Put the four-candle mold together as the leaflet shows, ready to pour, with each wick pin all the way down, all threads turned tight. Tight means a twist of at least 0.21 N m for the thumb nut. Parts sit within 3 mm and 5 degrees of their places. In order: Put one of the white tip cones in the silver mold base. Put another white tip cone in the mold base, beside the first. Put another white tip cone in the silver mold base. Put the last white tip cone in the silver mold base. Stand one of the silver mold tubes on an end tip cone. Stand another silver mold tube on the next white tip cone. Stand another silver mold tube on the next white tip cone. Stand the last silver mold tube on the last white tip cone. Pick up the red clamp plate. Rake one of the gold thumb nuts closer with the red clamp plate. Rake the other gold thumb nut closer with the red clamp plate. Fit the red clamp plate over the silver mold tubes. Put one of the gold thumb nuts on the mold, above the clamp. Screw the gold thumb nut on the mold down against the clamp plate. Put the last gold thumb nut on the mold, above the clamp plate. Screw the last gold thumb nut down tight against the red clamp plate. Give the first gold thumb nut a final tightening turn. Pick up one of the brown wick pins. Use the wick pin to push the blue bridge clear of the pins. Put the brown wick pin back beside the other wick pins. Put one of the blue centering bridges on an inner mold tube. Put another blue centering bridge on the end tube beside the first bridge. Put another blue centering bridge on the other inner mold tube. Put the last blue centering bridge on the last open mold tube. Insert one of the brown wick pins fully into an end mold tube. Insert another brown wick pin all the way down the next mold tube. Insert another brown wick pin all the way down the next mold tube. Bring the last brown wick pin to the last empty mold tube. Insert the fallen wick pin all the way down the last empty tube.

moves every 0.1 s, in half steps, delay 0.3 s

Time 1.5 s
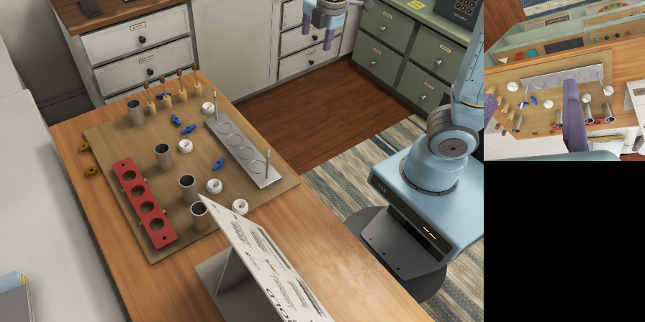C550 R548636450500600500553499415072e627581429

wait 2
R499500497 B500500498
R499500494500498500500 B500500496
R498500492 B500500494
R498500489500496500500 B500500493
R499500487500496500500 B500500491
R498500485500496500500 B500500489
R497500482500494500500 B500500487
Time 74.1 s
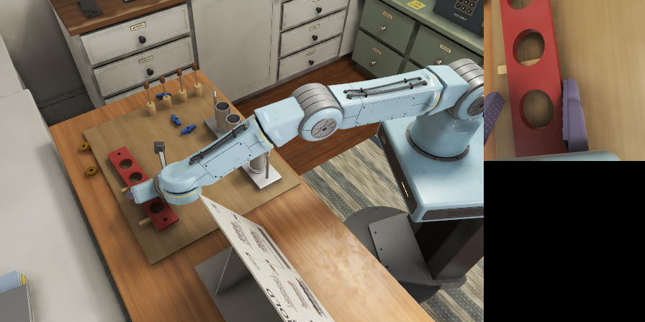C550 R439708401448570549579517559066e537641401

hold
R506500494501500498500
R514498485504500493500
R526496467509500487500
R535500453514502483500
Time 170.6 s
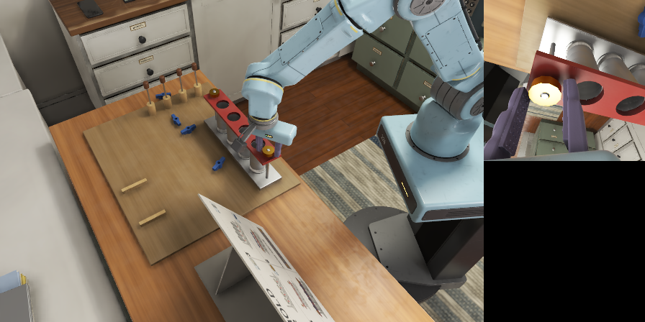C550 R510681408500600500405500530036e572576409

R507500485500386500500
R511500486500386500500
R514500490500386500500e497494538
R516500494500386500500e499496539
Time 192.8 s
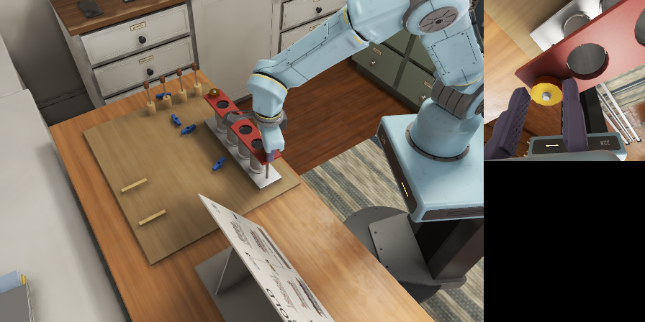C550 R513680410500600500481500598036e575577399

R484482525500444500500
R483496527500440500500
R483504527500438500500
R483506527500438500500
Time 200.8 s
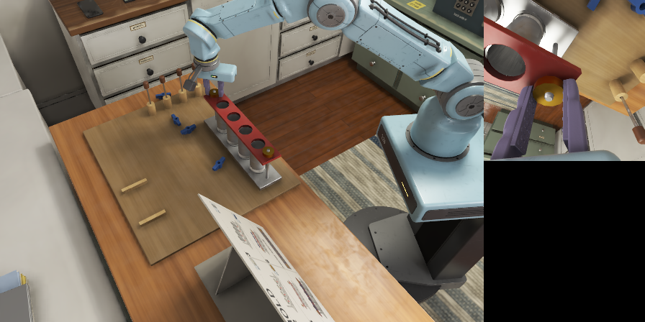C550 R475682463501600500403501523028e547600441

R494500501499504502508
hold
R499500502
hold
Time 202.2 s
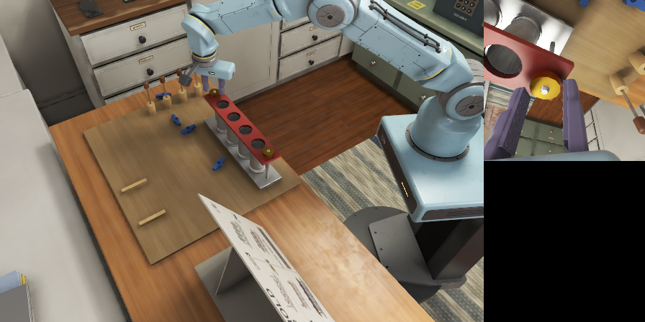C550 R473678464500600500405500531036e547600441

R466460516479548518500
R448488526483548520500
R437510536484548521500
R429522540485548524500
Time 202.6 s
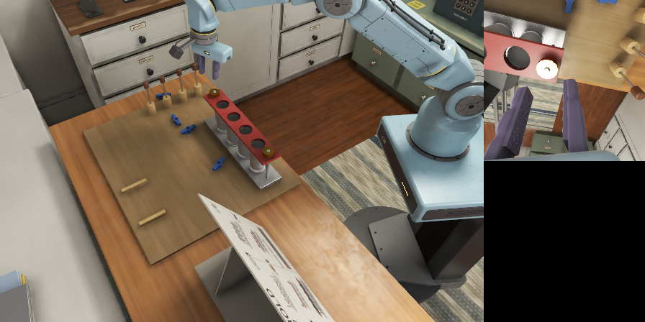C550 R471665465492599490415498552033e550595443

R427526544487548525500
R426524545487548525500
R425526547486550526500
R427528548487550527500
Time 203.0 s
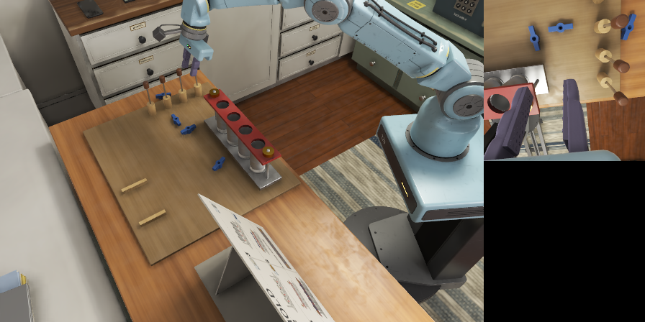C550 R456666472470594484444496583033e547601449

R434526541489544524500
R453528529492530516500
R477528514497514508500
R492518505500504504500
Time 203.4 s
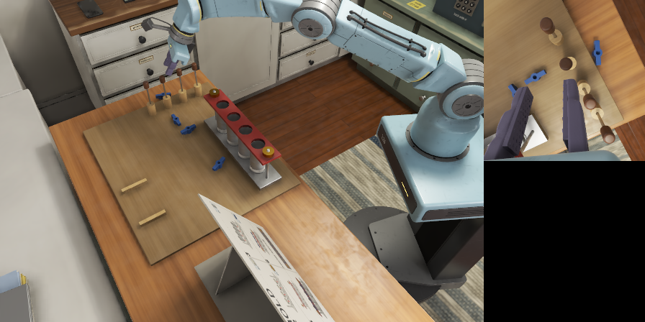C550 R440672482449585490479498598033e541613454

hold
R502500501500500500500
hold
R499502497
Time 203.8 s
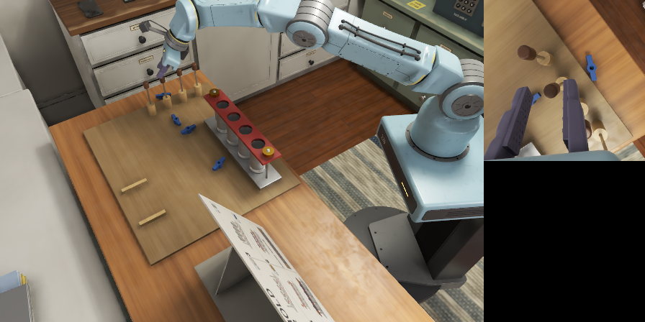C550 R436676485443582493489500599033e539621456

R499506494
R500512488500500500493
R500518488
R499524490
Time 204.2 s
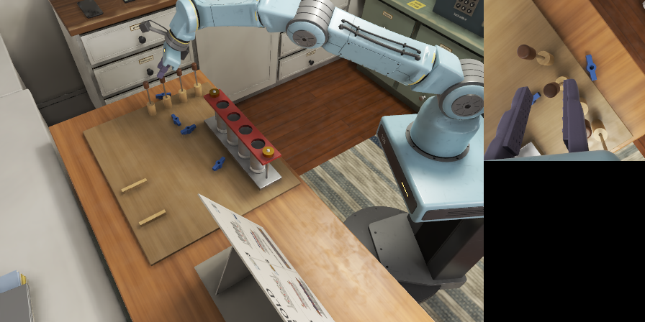C550 R436676485443582493489500599033e539621456

R500526496
R500520496
hold
hold
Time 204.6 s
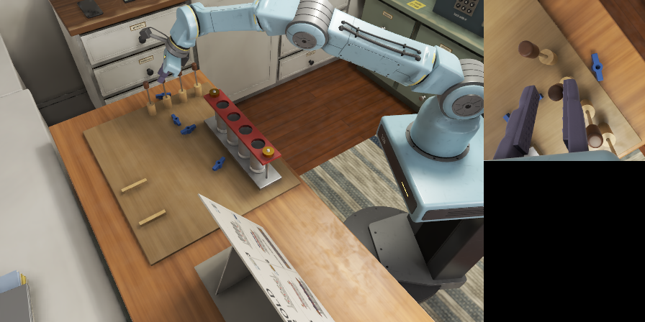C550 R436681482443582493489500599026e539621455

R500500500500500500482
hold
hold
hold
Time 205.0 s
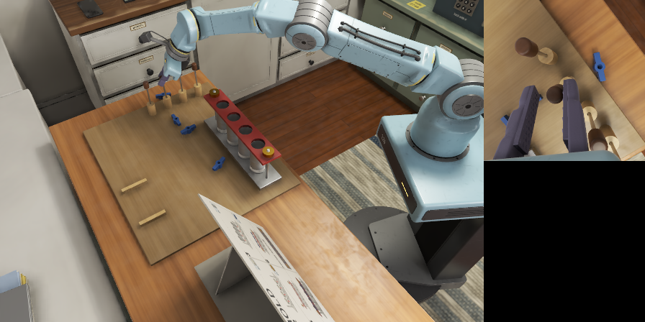C550 R436683482443582493489500599026e538622454

hold
hold
hold
hold
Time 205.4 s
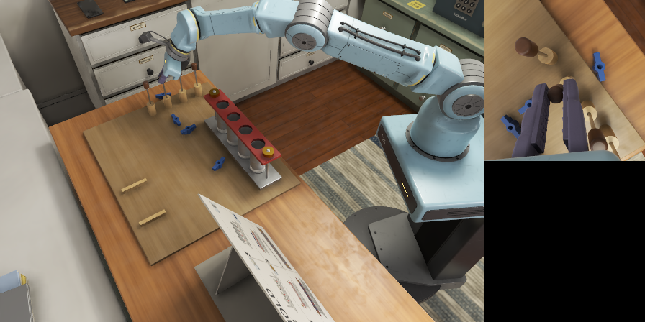C550 R436683482443582494489500599014e538622454

R500488500
R500474500
R500450500
R500434500502502501500
R496440502501510503500
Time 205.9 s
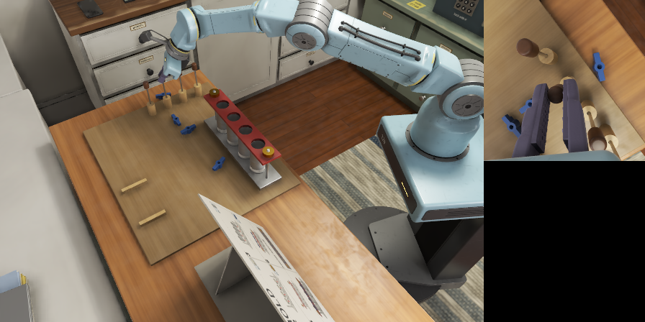C550 R436681482443582493489500599014e538621454

R490464508500518504500
R483506515498522506500
R478538519500522507500
R481544514501516506500
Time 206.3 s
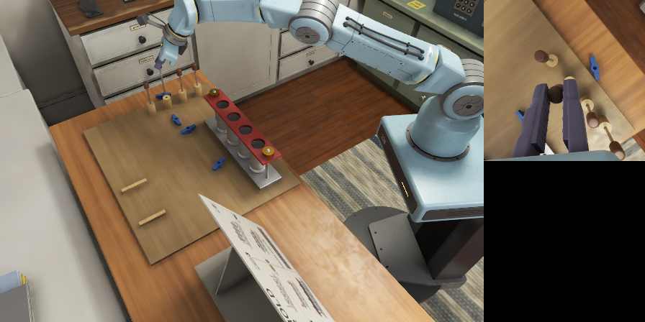C550 R436670482442581496492500600014e540617453

R488532507501508503500
R496512502
R499506502500502500500
hold
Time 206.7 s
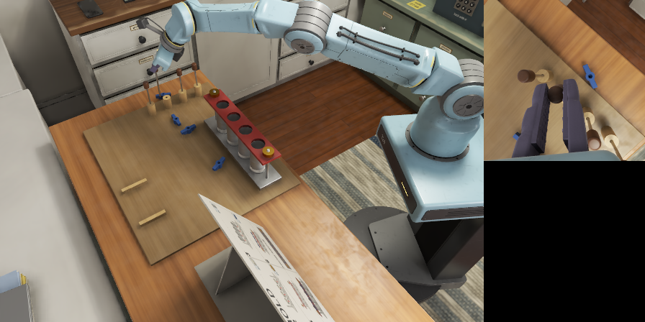C550 R431675485439579505508500600014e538622452

hold
R501500506
R501502513
R501506524
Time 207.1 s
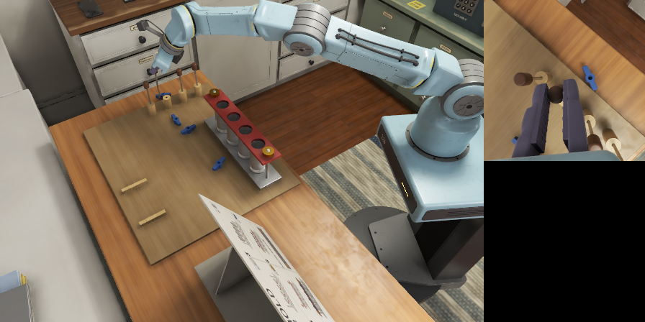C550 R431677486439579505509500600014e537624452

R501508532
R502512537500498500500
R501514536
R501518524
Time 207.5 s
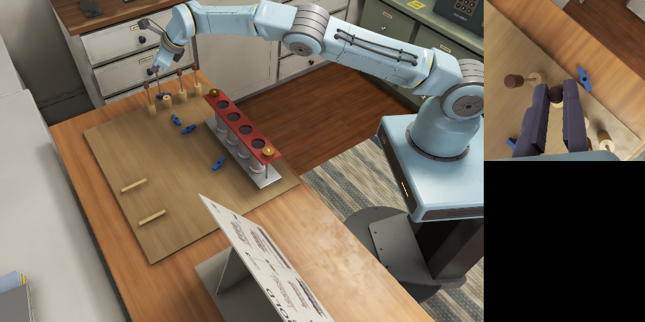C550 R431677489439579506509500600014e537625454

R502522511501500498500
R510514511500502496500
R518506524499504494500
R526500533497506493500
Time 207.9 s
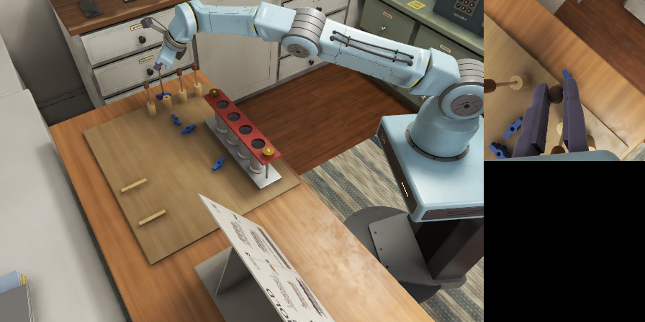C550 R432681496439579505508500600014e537631460

R531498534498506492500
R532500535500506493500
R534500536499508497500
R535500534500508500500
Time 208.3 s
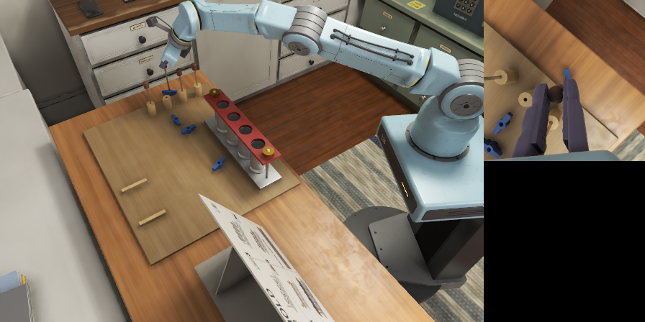C550 R436682501443582506511500599014e538630462

R536500533501506498500
R536500533501506498500
R535500534500506500500
R535500534500506500500
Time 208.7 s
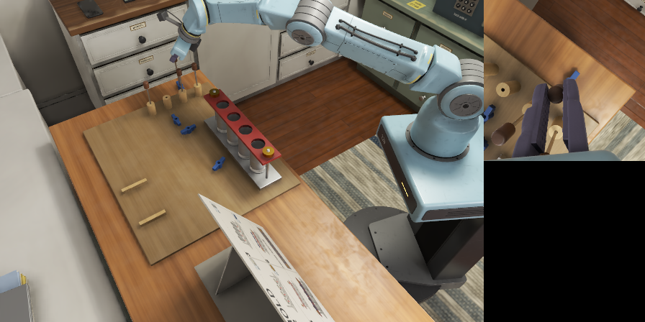C550 R443682509445583509516500599014e540624463

R533500533500506500500
R529494526500506500500
R520488517
R511480509500502500500
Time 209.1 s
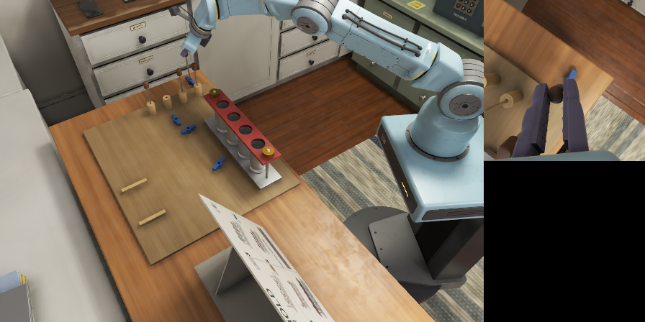C550 R451682517446583512521500598014e543618465

R502476501
R496482481
R491492466
R490496460
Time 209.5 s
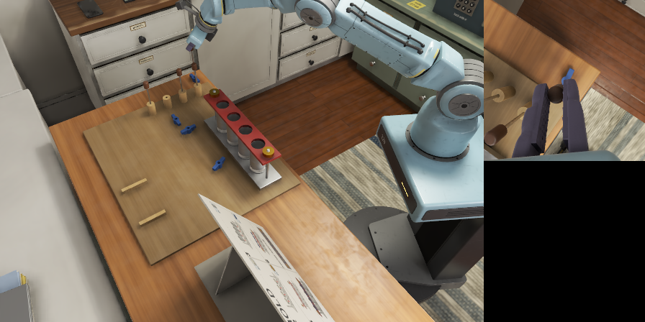C550 R455679520446583513523500597014e545613466

R490496463
R492498471
R496498483
hold
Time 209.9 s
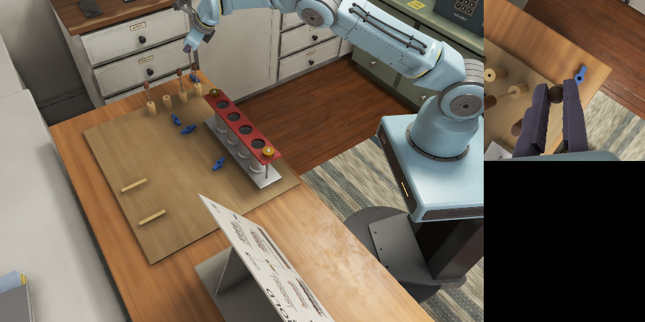C550 R453677513446583513523500597014e545611462

hold
hold
R500488500
R496474495500498500500
R483470470500490500500
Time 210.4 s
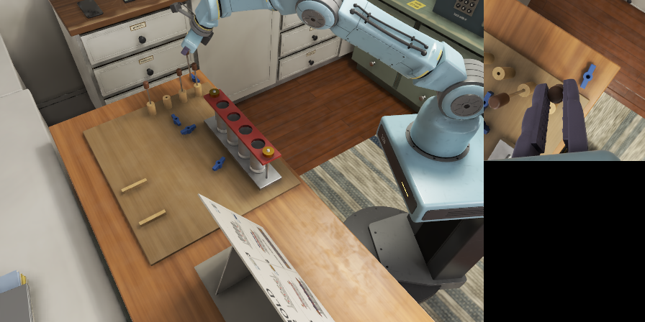C550 R452677510446583513523500597014e544610459

R466476445499480502500
R454484428499474502500
R450490418499470502500
R450494416499470502500
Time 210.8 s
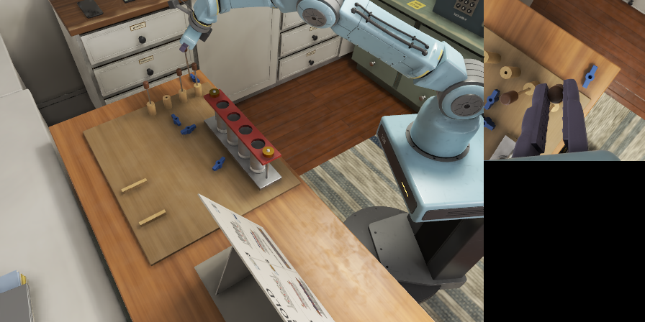C550 R451673509446583512522500598014e545609458

R455496426499472502500
R468500449499480502500
R482506472499488502500
R493506488
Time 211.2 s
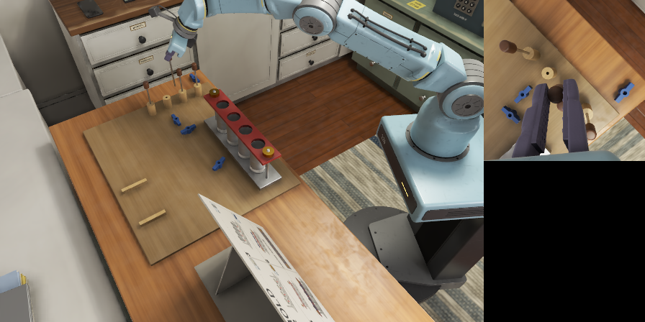C550 R440670490443582499499500600014e542613455

hold
hold
hold
R499506502
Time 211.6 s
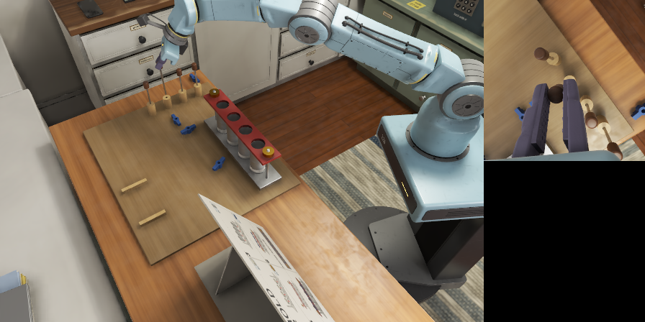C550 R436670482443582493489501599014e540618455

R499512502
R500514500
R500512500
R500508500
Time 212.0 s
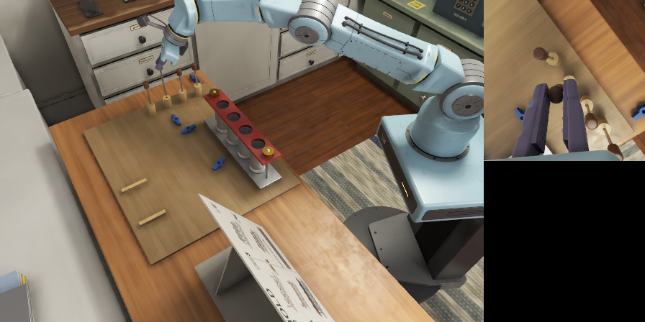C550 R436671482443582492489501599014e540618455

R500506500
hold
hold
hold
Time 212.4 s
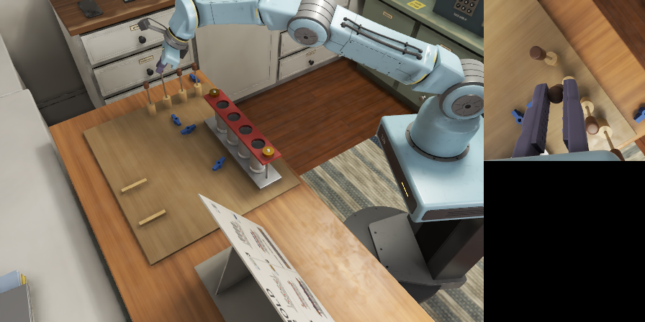C550 R436674482443582493489501599014e539619455

R500512500
R502522501
R502530501
R500530500498500499500
R500526500
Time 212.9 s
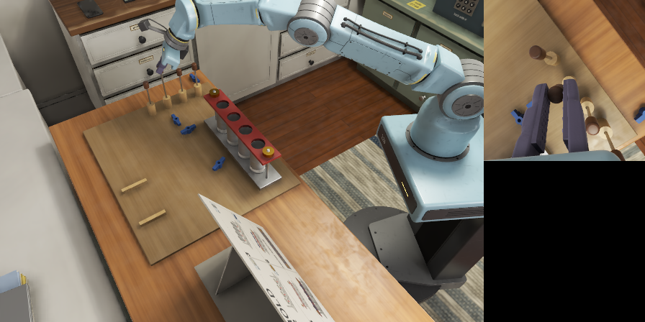C550 R436674482443582493489501599014e539619455

R500518500
R501510498
R500508500500500500510
R500504500500500500508
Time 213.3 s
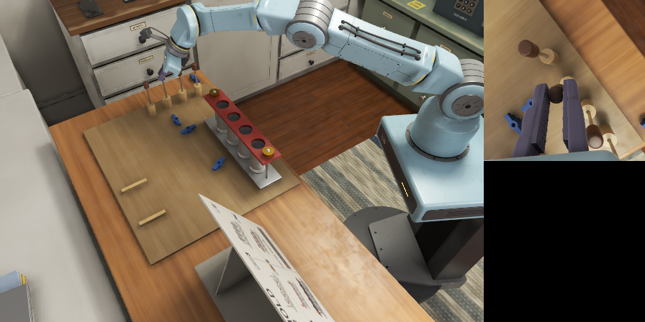C550 R436681482443582492489502599014e539621455

hold
hold
hold
hold
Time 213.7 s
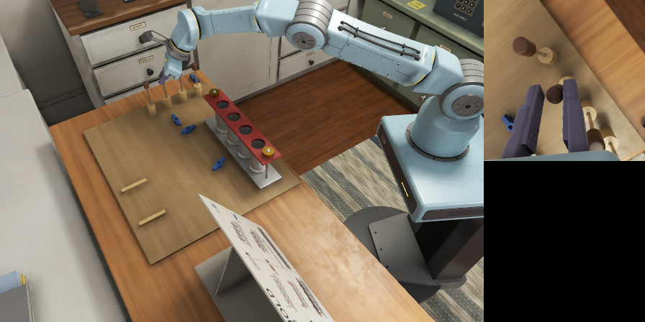C550 R436683482443582492489502599023e538622456

R499498502
R501490503
R501472503
R501456498501496498506
R508460488504488490500
R517478477505480484500
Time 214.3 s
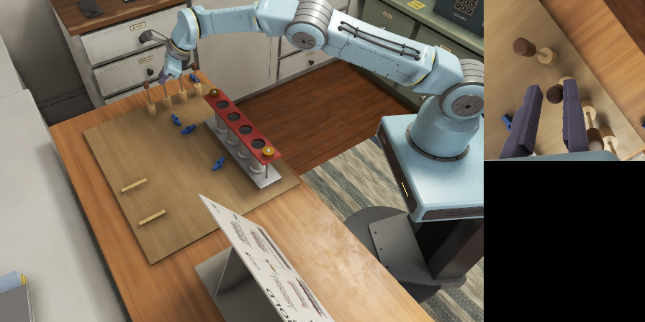C550 R436682483443582492489502599022e539622456

R525514461506476480500
R531546451508474479500
R534560443508474479500
R538560441510472478500
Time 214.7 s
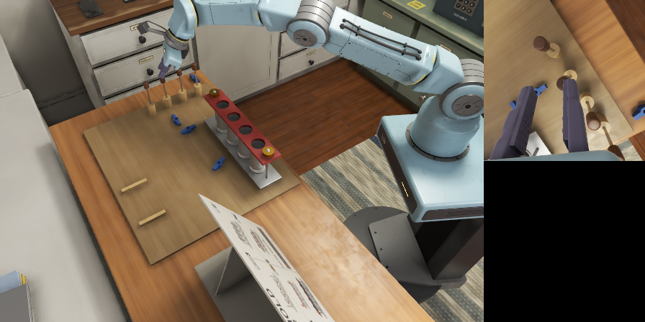C550 R438674480449585490480500598028e539620455

R538560441511472479500
R536560444510474480500
R538560444510472478500
R535558449508474479500
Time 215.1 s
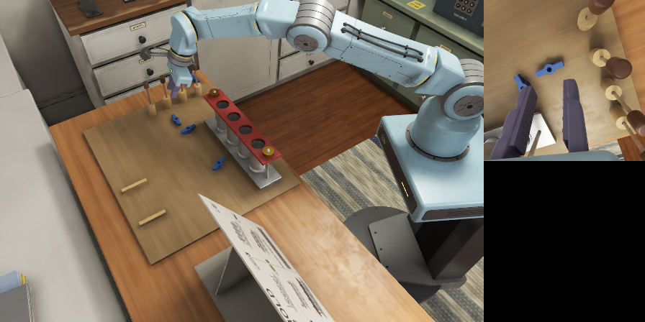C550 R446686468466593487460498592028e538619448

R523548465506484487500
R511534483503492492500
R505520496
R500508500500500500500
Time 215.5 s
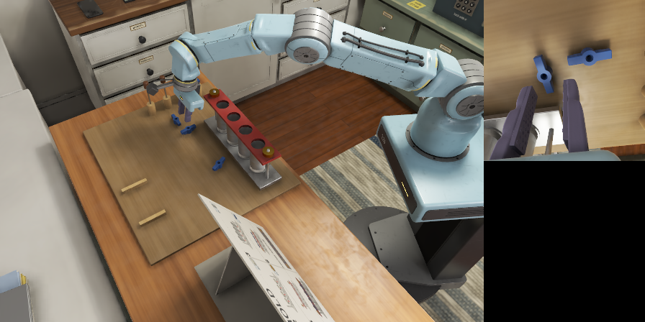C550 R454699457483598489442499581028e536621440

hold
R500498500
R500500500
R498508499
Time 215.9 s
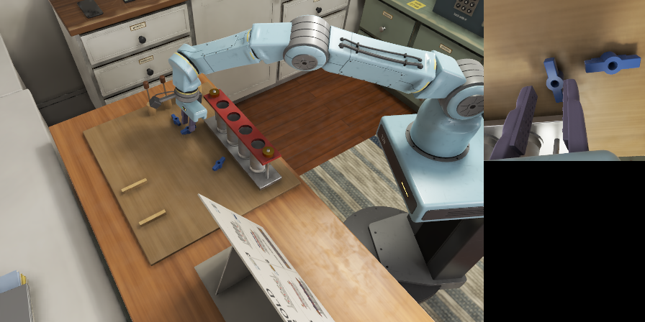C550 R455704454486599490439500579028e535624438

R498516499
R501518498500502500500
R502516497
hold
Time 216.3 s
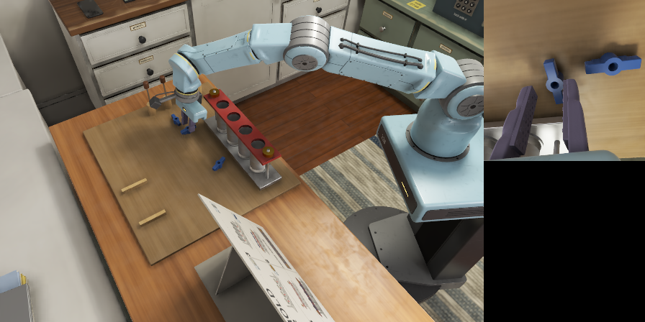C550 R455705454486598490439500579028e535624438

R500504500
hold
R500500500500500500481
hold
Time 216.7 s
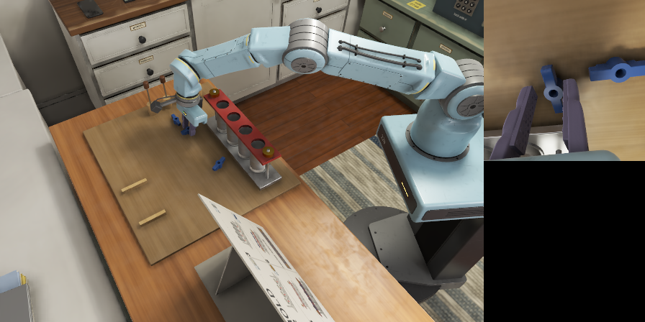C550 R455708454486598490440500580028e535626438

R500500500
hold
hold
hold
hold
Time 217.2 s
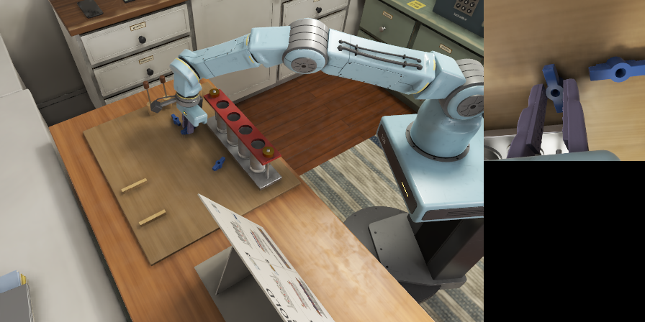C550 R455708454486598490440500580018e535626438

hold
R500484500500494500500
R500462500500486500500
R504432498500470500500
R510412492500452500500
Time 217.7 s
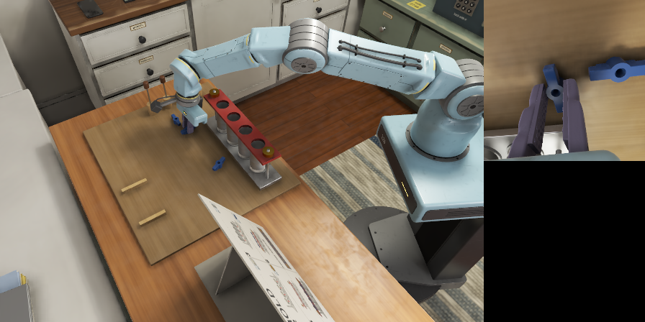C550 R455708454486598490440500580017e535626438

R525410483501442498500
R543424473501438498500
R562444459499438497500
R577458450499440497500e551410490
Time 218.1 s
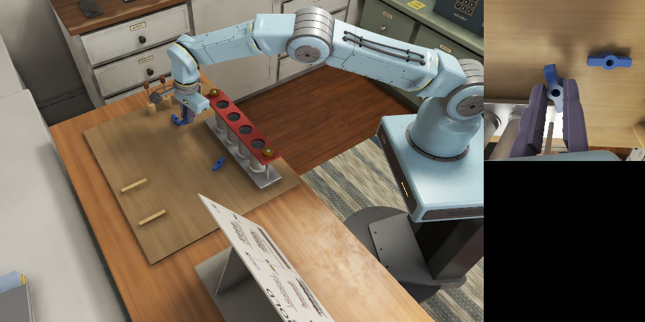C550 R456694453488598487423499564017e537618440

R589466443500438500500
R593468441500438500500
R595470437501436498500
R591474439502438497500
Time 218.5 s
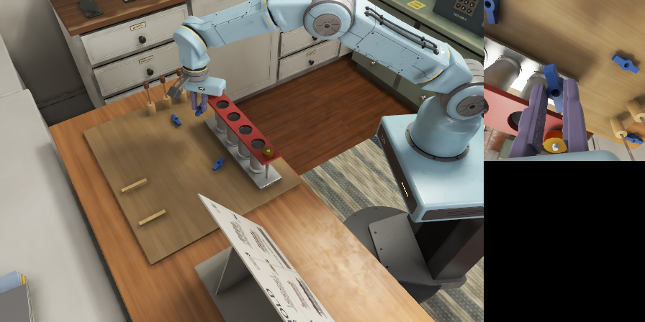C550 R469681445496598483403500523017e546600438

R585488445499438497500
R571504455499442497500
R543524473501458498500
R518532487500478500500
